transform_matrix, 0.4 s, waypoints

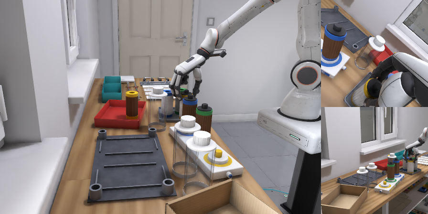R 446 -297 124, 0 1 -100, 100 -7 0, 48, tips 22 32 176, 34 102 178, 8 101 177, -14 57 89, -30 56 80. Base. Camera 1004 760 484, -35 -87 -33, -93 37 3
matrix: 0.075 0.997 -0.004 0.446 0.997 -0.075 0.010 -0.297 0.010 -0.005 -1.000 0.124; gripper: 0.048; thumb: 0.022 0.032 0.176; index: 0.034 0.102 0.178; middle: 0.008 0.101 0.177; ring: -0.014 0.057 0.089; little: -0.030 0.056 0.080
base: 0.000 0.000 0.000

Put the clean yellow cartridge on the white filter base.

matrix: 0.076 0.997 0.000 0.446 0.997 -0.076 0.002 -0.298 0.002 0.000 -1.000 0.196; gripper: 0.033; thumb: 0.024 0.062 0.168; index: 0.032 0.084 0.174; middle: 0.008 0.086 0.173; ring: -0.014 0.058 0.084; little: -0.030 0.058 0.076
